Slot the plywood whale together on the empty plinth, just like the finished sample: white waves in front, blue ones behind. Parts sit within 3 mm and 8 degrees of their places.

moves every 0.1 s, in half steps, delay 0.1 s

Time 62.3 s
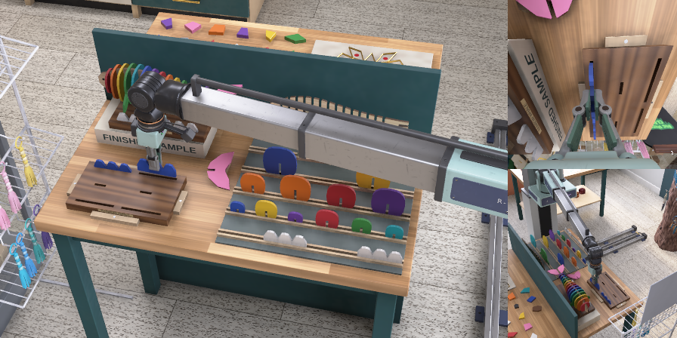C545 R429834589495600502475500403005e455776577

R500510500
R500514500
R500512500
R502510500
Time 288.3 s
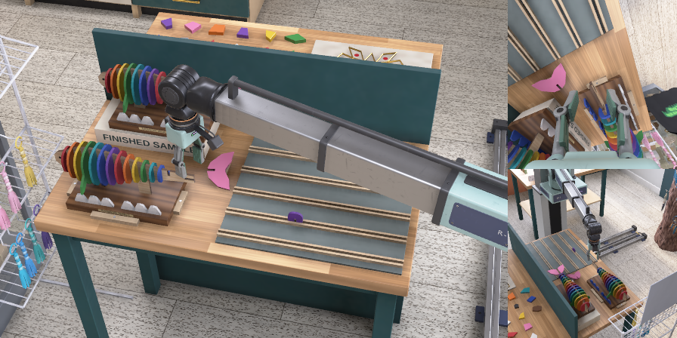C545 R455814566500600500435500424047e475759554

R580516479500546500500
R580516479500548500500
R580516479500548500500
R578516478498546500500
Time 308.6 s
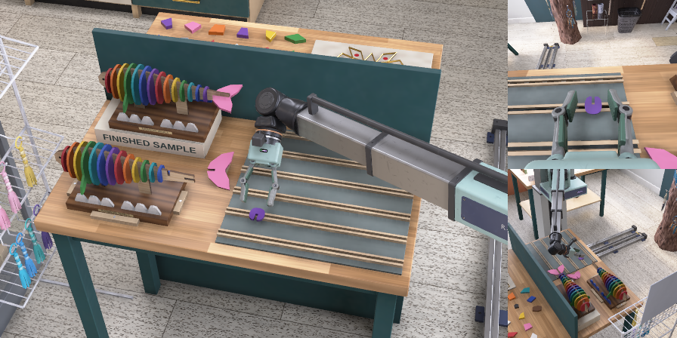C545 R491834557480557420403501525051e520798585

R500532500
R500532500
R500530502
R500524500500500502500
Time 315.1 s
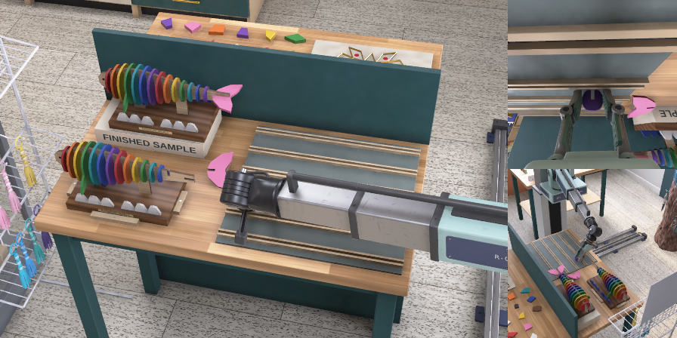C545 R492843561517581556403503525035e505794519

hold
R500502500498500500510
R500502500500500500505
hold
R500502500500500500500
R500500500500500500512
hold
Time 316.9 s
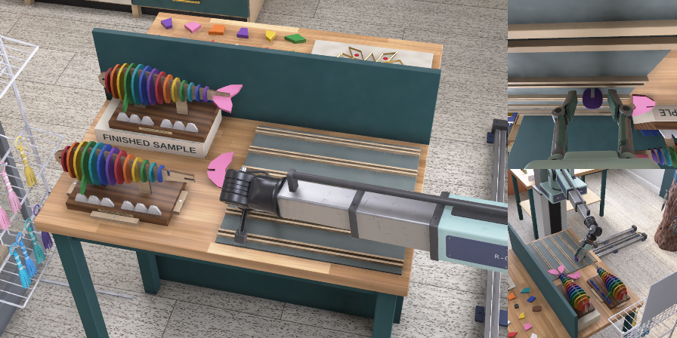C545 R492843561517581556403503525052e505792519

R500480500498500501500
R500480502489500503500
R501482502480500505496
R503484505469500509500
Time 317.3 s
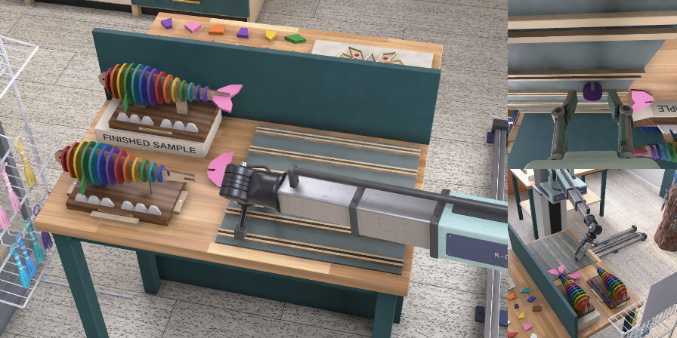C545 R492839561516582554403503525052e506789520

R503484505462502511500
R502484507458502512500
R500486508457502514500
R502486509457500514500
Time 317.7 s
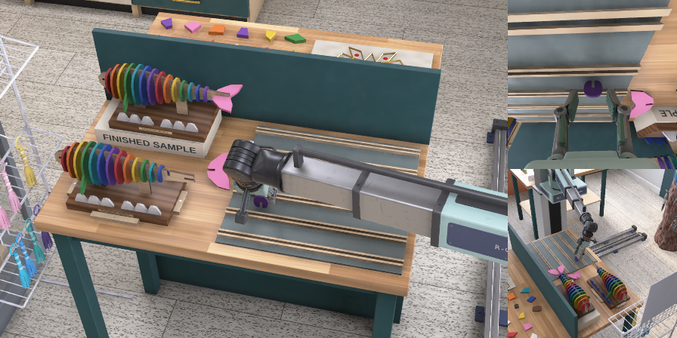C545 R493836561512592538403502525048e508782529

R502486509457500514500
R502486509460500512500
R501484511464502512500
R503488511471502509500
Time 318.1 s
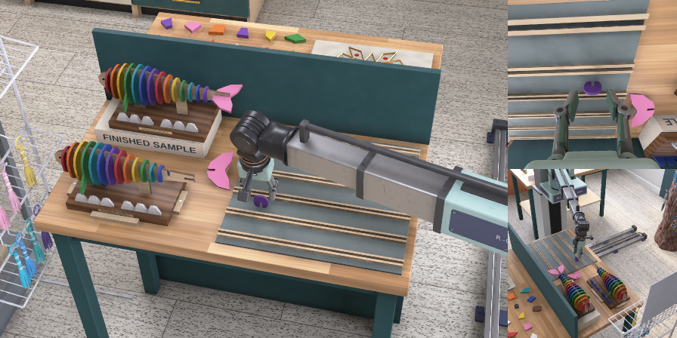C545 R493834563504599514403501525048e512777541

R503492511480500505500
R504502509489500503500
R501510504
R501514502
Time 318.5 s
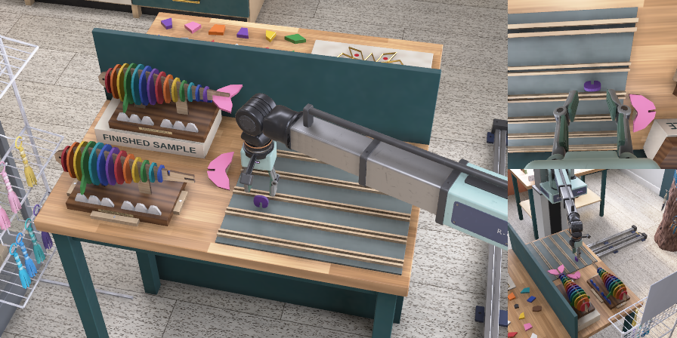C545 R493832565500600501403500525048e514775550

R500512500
hold
R500504500
hold
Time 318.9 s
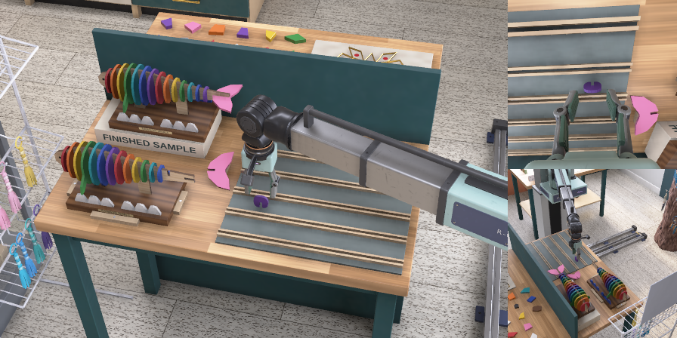C545 R493834565500600500403500525048e514776550

hold
hold
R500512500
R499524498
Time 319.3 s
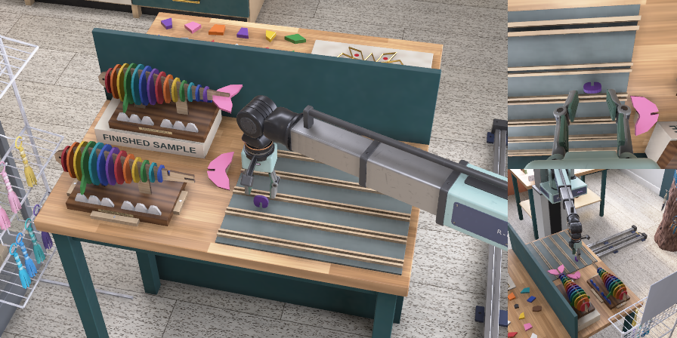C545 R493835565500600500403500525048e514777550

R499536498498500500500
R499538498
R500536500
R500532500
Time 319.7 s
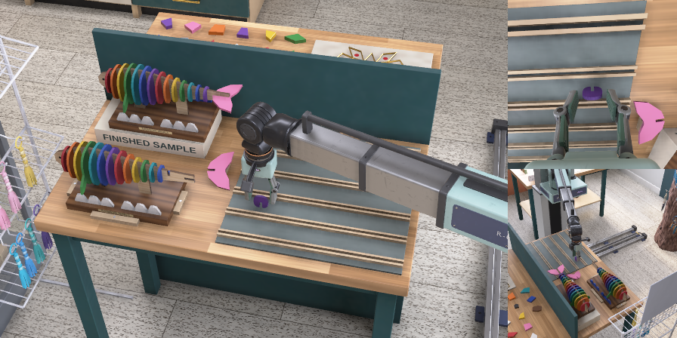C545 R493840565500600500403500525048e514781550

R500520500
hold
hold
R500500500500500500460
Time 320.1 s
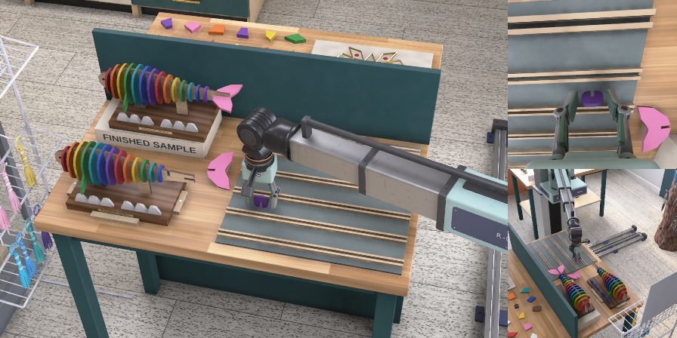C545 R493843565500600500403500525048e514784551

R500500500500500500460
R500500500500500500460
R500500500500500500460
R500500500500500500490
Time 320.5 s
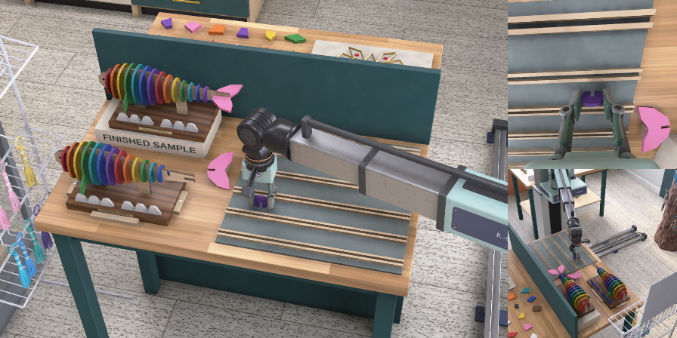C545 R493843565500600500403500525034e514784551

R500500500500500500490
R500500500500500500490
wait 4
R500486500
R500470500
R496452501500490500500
R492444500500480500500
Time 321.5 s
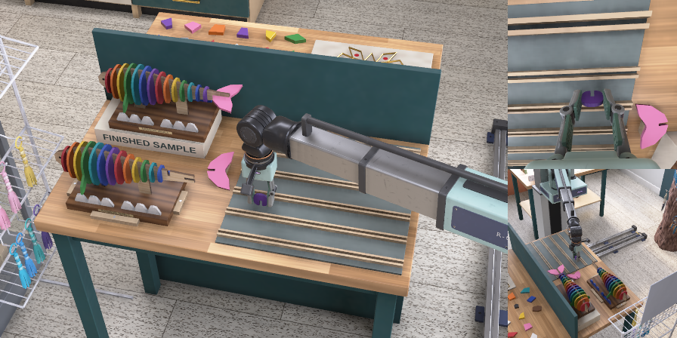C545 R493841565500600500403500525034e514783550

R483444502500468500500
R477446502500460500500
R468450504500454500500
R462456505500452500500
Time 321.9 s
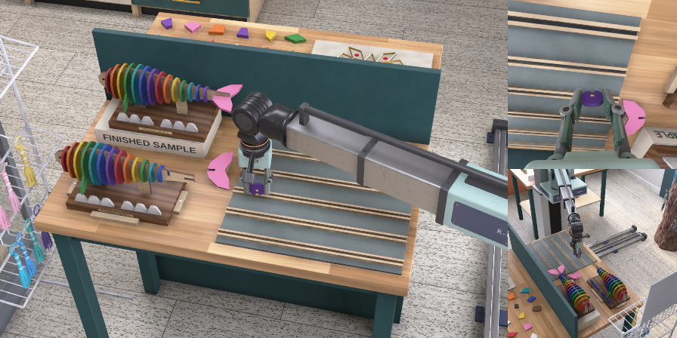C545 R491831565500600500400500508034e512775551

R456460503500452500500
R451462504500454500500
R449466506500454500500
R449468506500454500500
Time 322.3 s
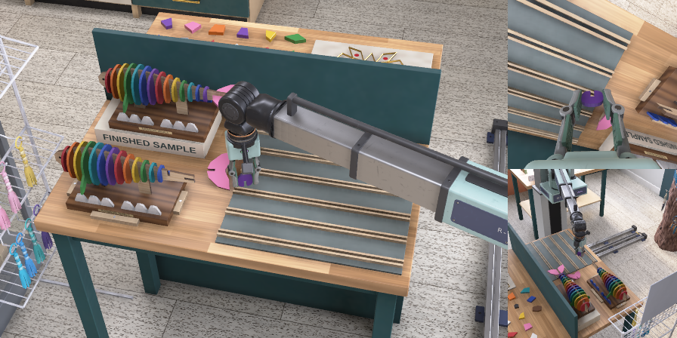C545 R483825566500600500402500480034e505769552

R447470505500454500500
R447470505500454500500
R445474507500454500500
R445476507500452500500
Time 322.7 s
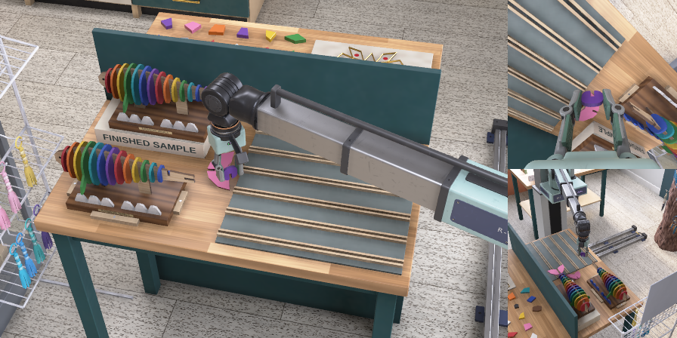C545 R475820567500600500410500455034e497764553

R445476507500452500500
R443476506500454500500
R443478506500454500500
R443480506500454500500
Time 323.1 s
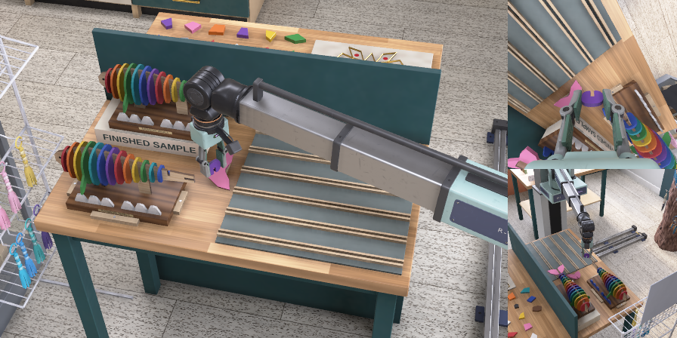C545 R465816568501600500426500433034e488760554

R443480506500454500500
R443480506500454500500
R443480506500454500500
R443482506500454500500
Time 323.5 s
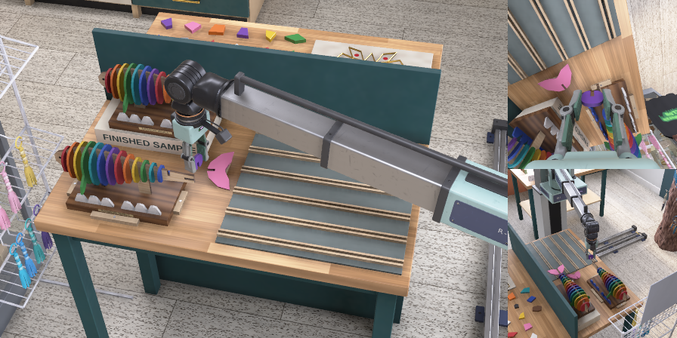C545 R456812569501600500446500416034e478757556

R443484506500456500500
R441486506500462500500
R441496506500470500500
R445506505500478500500
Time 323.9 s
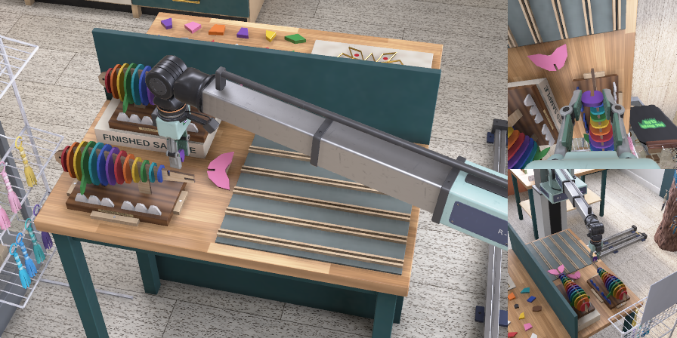C545 R446810570501600500468500405034e469755557

R460520504
R477528502
R489526501
R498518501
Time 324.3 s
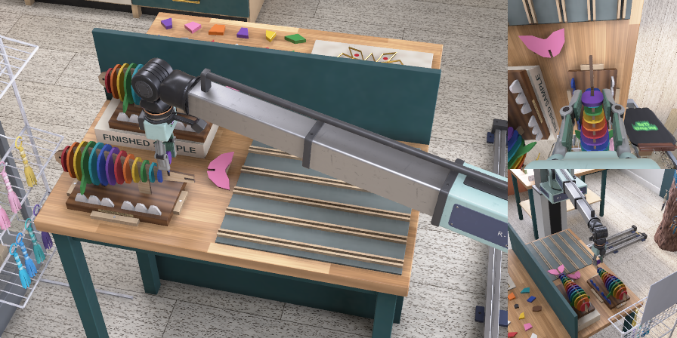C545 R440812570501600500475500403034e461757558

R500510500
hold
hold
hold
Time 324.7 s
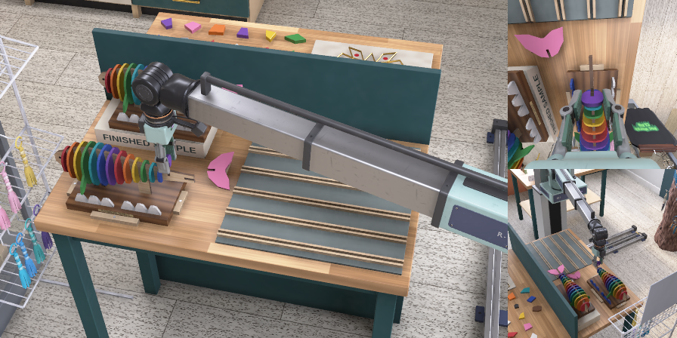C545 R440815570501600500475500403034e461759558

R500506500502500500500
R500512500501500502500
R500520500
R502524500
R500526500
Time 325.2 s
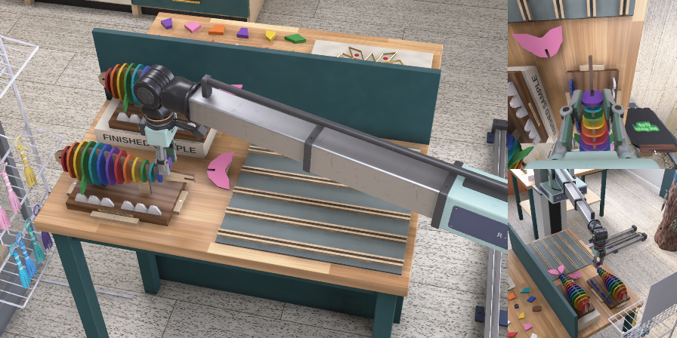C545 R440817570500600501475501403034e462760558

R500528500
R498526500
R500524500
R504518499
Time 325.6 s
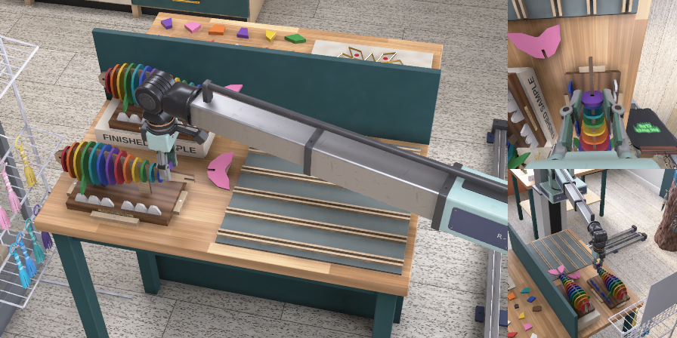C545 R440820570500600501475501403034e462764558

R507512498
R502510500
R493512502
R489512503
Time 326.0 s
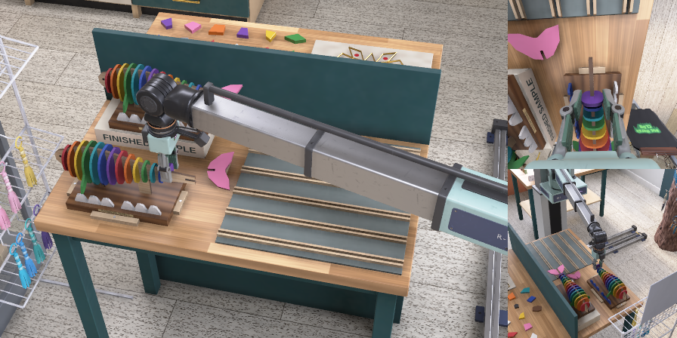C545 R440822570499600501475501403034e463765558

R491510502
hold
hold
R498510500
R500514500
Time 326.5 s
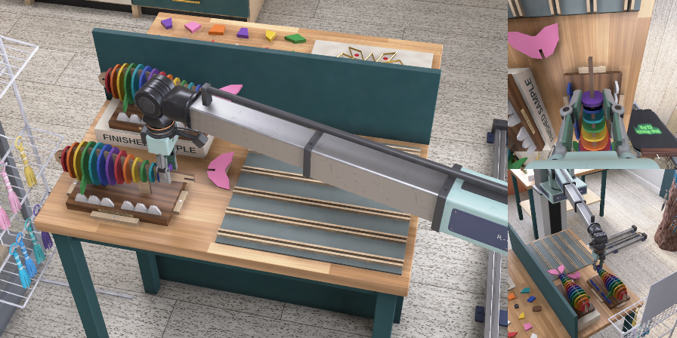C545 R440823571500600501475501403034e461766558

R500518500
R500516500
hold
hold
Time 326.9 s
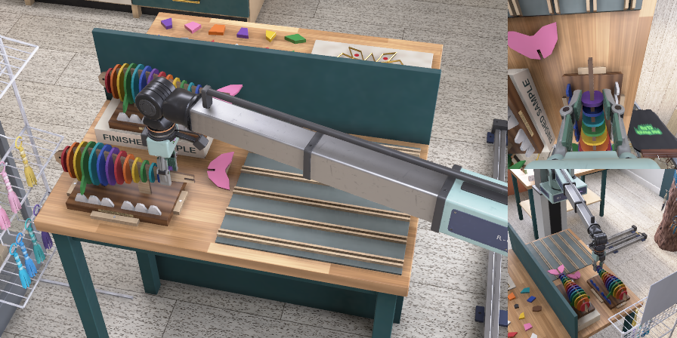C545 R440825570500600501475501403034e462768558

hold
hold
R500504500500500500513
hold
hold
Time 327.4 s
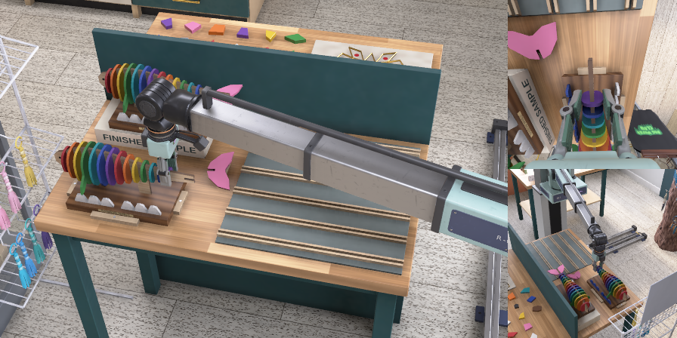C545 R440825570500600501475501403034e462768558

hold
hold
hold
R500484500
R500468500500498500500
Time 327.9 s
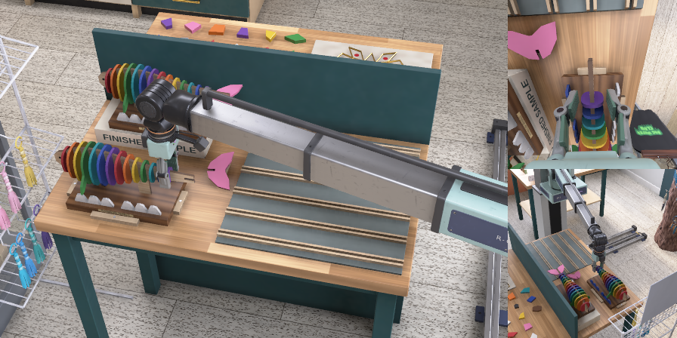C545 R440826570500600501475501403047e462769558

R501450502500490498500
R505444505501480494509
R515446514502468490500
R525456523503460488500
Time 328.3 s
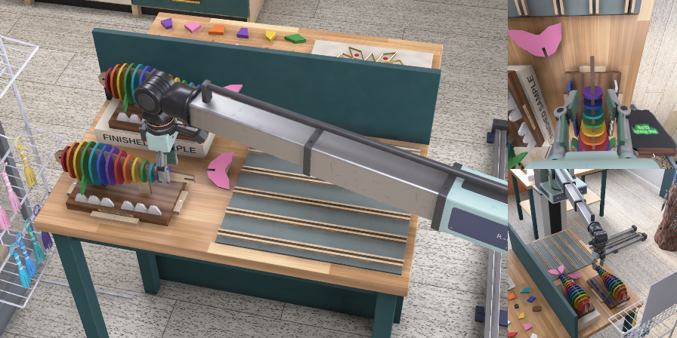C545 R440819571501600501479501402047e461763558

R535470534503454488500
R542484539503452488500
R545500542505452489500
R545510542505452489500
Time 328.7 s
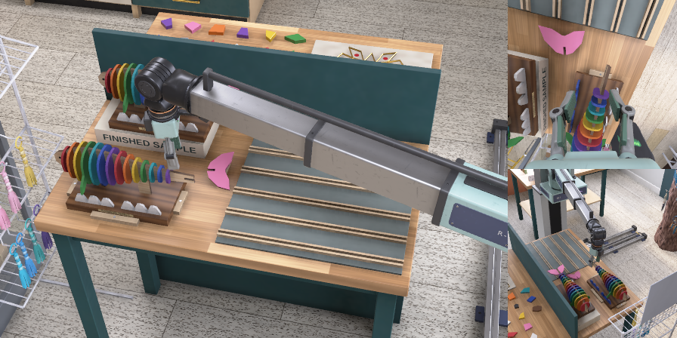C545 R445813575506600504503504400056e463758561

R544516544507452489500
R544520544507452489500
R543522542509452490500
R542524539511452490500
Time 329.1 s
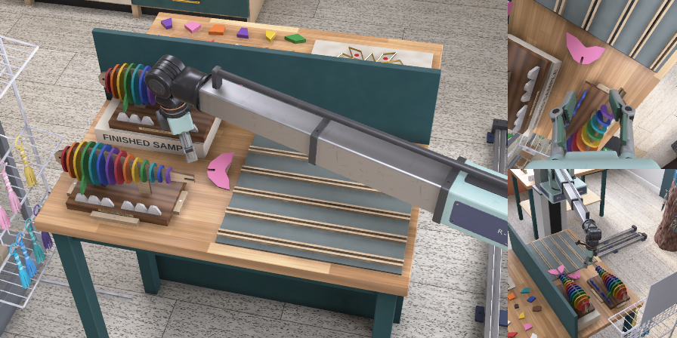C545 R452815583511599509531506405056e468760564

R542526539510452492500
R541528541510452492500
R541530541510452492500
R540532539512454495500
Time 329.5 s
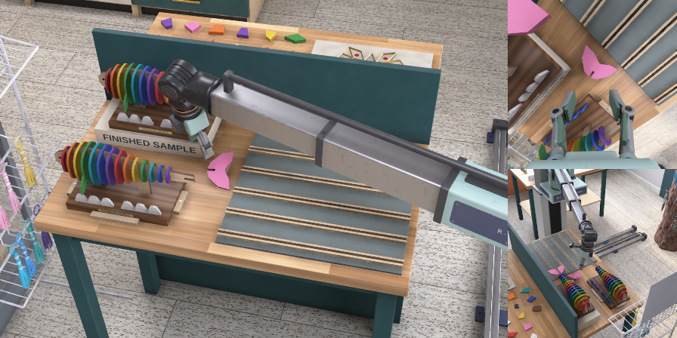C545 R458819588512598517553508415056e474764566

R538532537512456495500
R538534537509462496500
R535538534507470498500
R531544531504480499500
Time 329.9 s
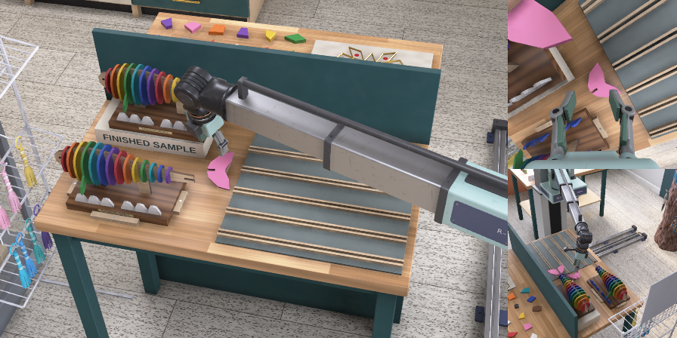C545 R465824595510596525573510433056e481770567

R521544522
R514540512
R505530505
R502520500
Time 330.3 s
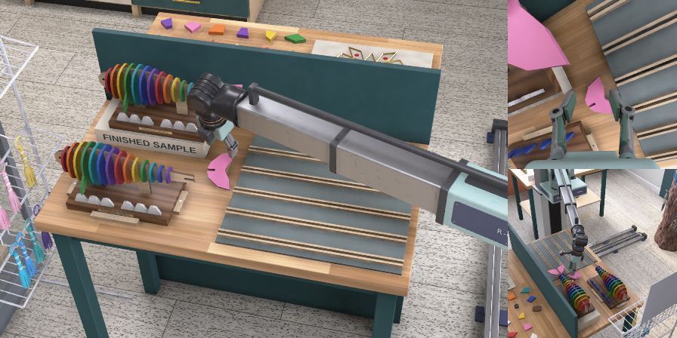C545 R470831600507595529581511442056e486776569

hold
hold
hold
R500510500
R500518500
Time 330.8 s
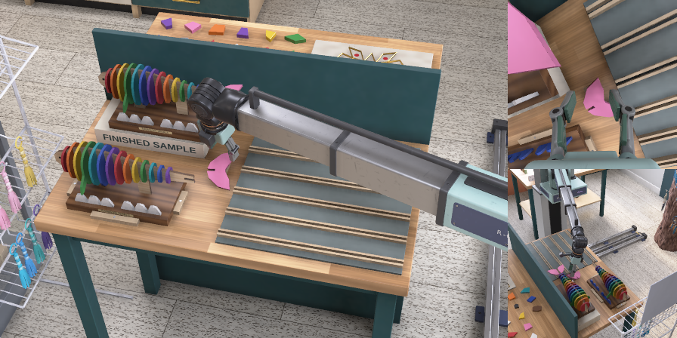C545 R470834600507595529580511442056e486779569

R500526500
R500528500
R500528500500498498500
R500528500
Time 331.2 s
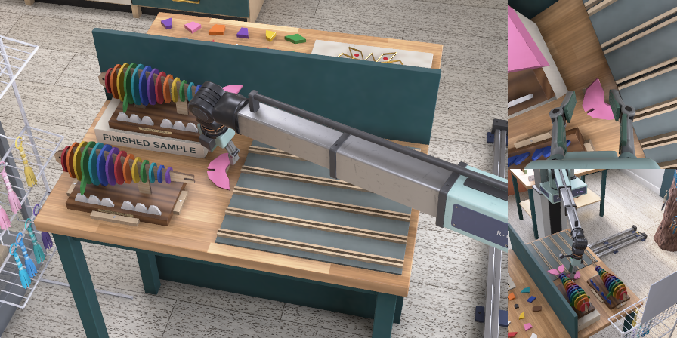C545 R470837600507595529580512442056e486781569

hold
R500510500500500500500
hold
R500500500500500500460
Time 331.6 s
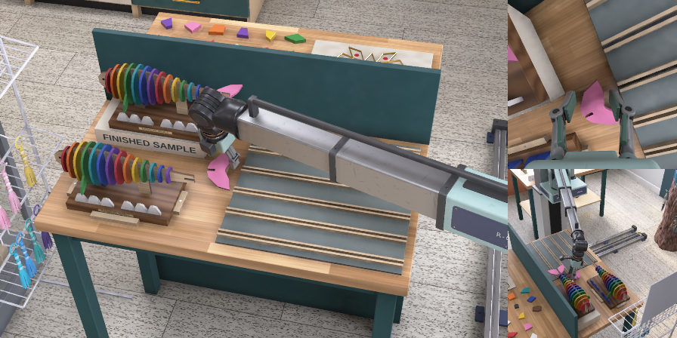C545 R470841600508595529581511442056e486785569

R500500500500500500460
R500500500500500500460
R500500500500500500460
R500500500500500500490
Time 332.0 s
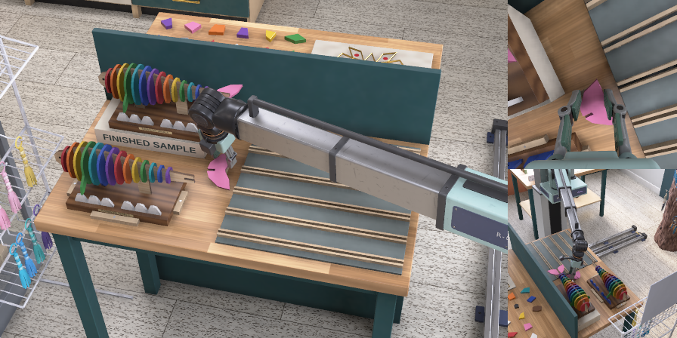C545 R470841600508595529581511442038e486785569

R500500500500500500490
R500500500500500500490
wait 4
R501486496493504502500
R501470488486508505500
R504456468480512505500
R507452446478514507500
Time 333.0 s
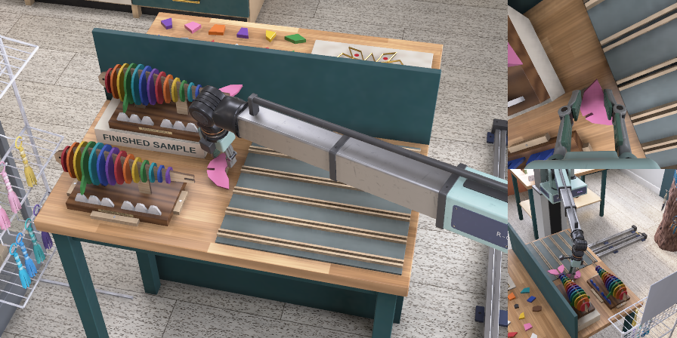C545 R470839599507596526580510441038e486783570

R509454426478514507500
R509456418478512507500
R510460414478512507500
R510464414478512507500
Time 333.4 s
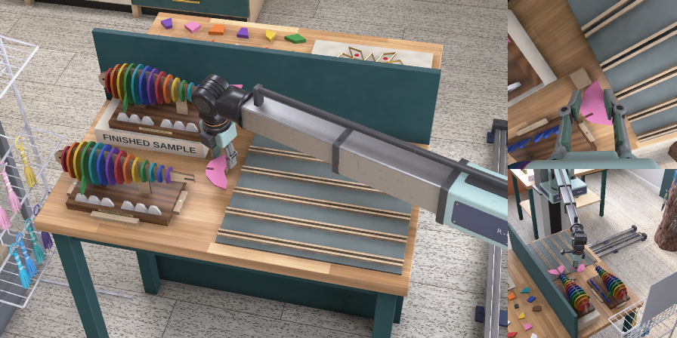C545 R471832589505599514575506434038e489775567

R505462415482512508500
R498464419486508507500
R486472443491506504500
R477484467
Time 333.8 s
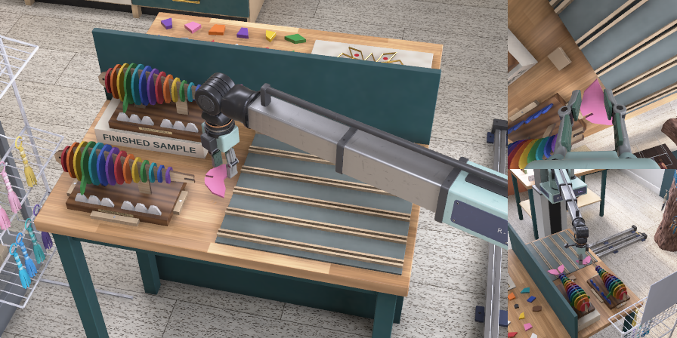C545 R472825575501600503570501429038e492769559

R476492490
R482498499
R489498501
hold
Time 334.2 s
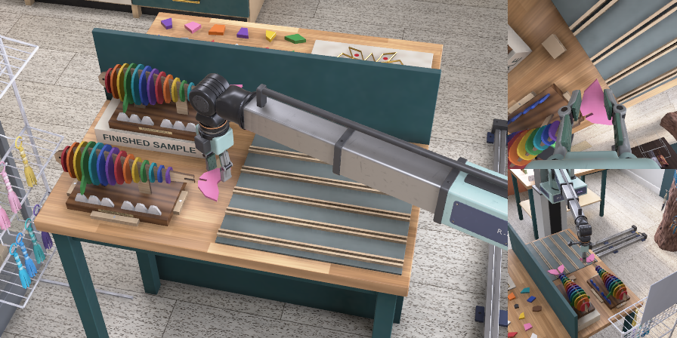C545 R469823571501600501569500428038e489767557

hold
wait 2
R496500501
R491500502498500500500
R487500503
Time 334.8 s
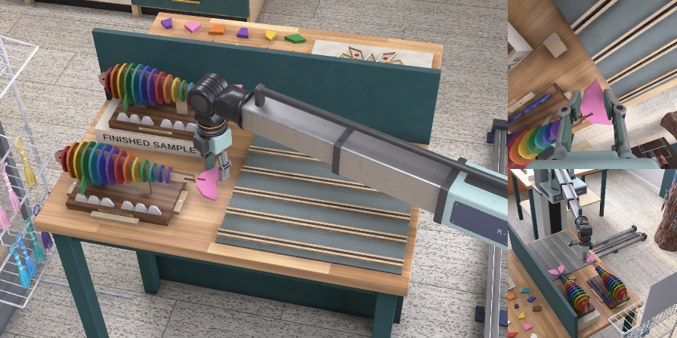C545 R468823571501600501569500428038e489767557

R486502505
R486500505
R486500505
R487500503
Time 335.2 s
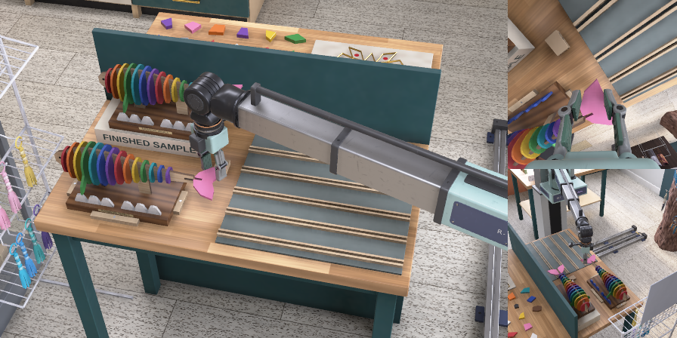C545 R466823572501600500569499428038e486767558

R484500504
R483500504
R483500504
R483500504
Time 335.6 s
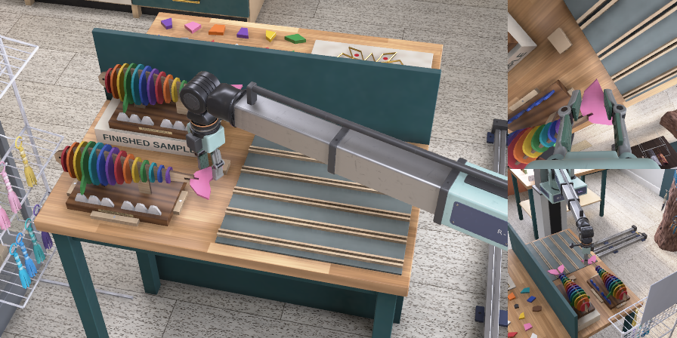C545 R464823572501600500569499428038e484767559

R484500504
R484500504
R484500504
R484500504
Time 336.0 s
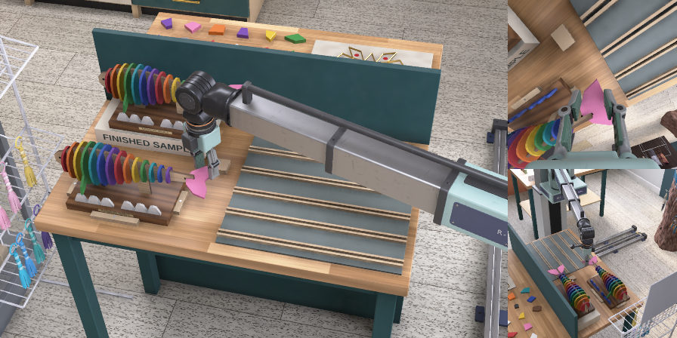C545 R462823573501600500570499428038e482767560

R484500504
R484500506
R482500506
R480502505
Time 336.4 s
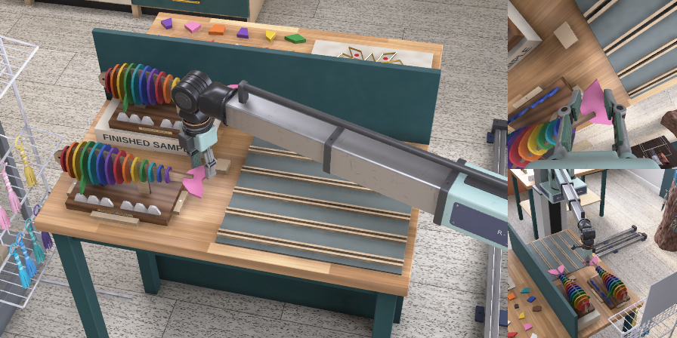C545 R460823573502600500570499428038e480767560

R482502506
R484500504
R484500506
R484500504
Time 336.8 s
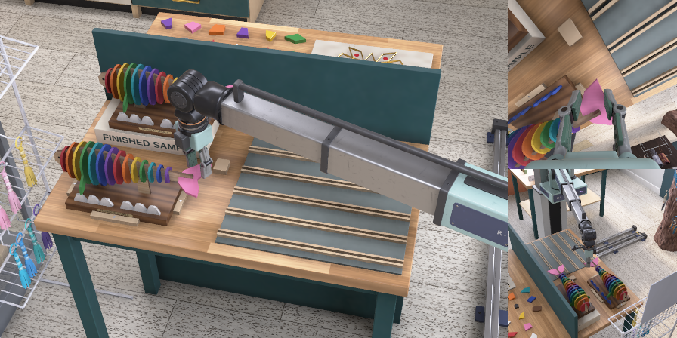C545 R457823574501600500570499428038e478767561

R484500504
R487500503
hold
hold
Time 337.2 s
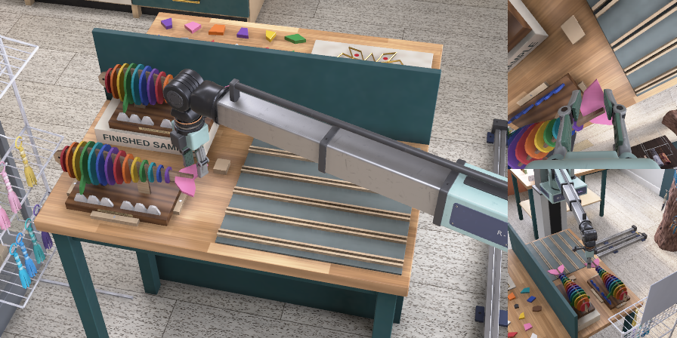C545 R455823575501600500570499428038e476767562

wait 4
R496502501
R498504501501502502518
hold
hold
R500502500
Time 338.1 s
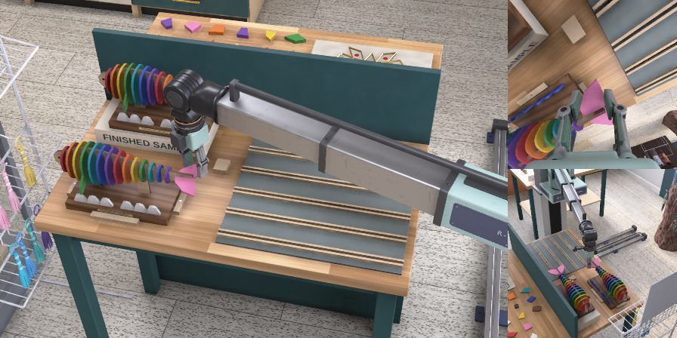C545 R455823575501600500570499428046e476767562

hold
hold
hold
R502484499
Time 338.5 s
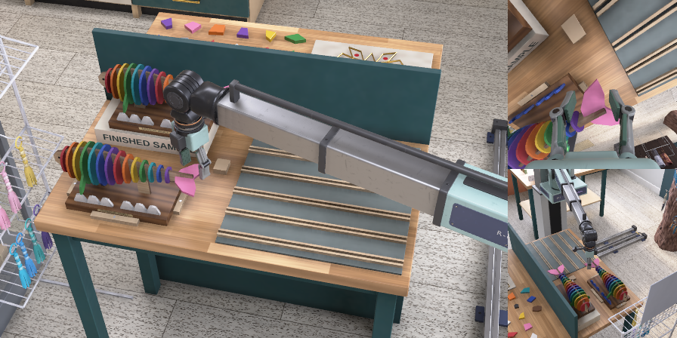C545 R455824575501600500569500428056e476767561

R505466497500500500540
R519442488
R536426480
R553414468
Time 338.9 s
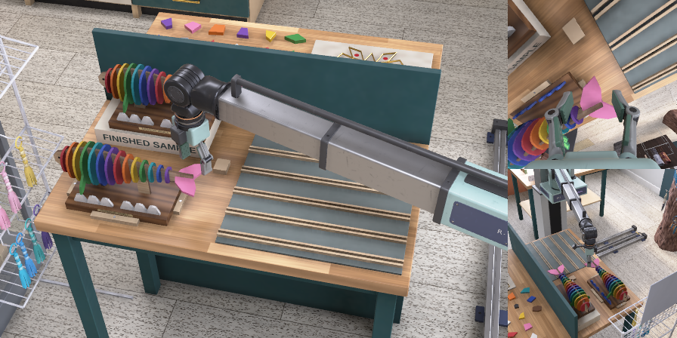C545 R456818574501600500569500428075e477763561

R565408463
R570408458
R572412459
R565424463
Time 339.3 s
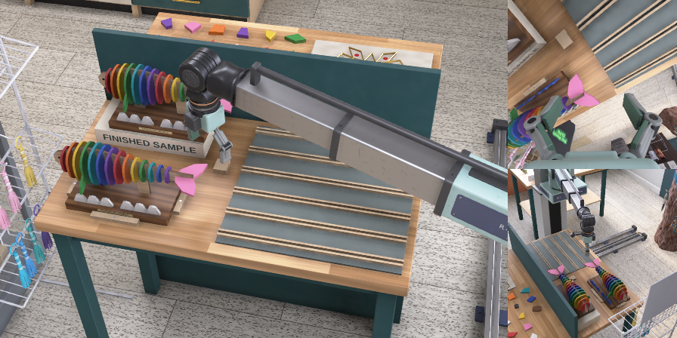C545 R467803568500600501569500428096e486750555

R553436468
R537454476
R525468484
R515484491
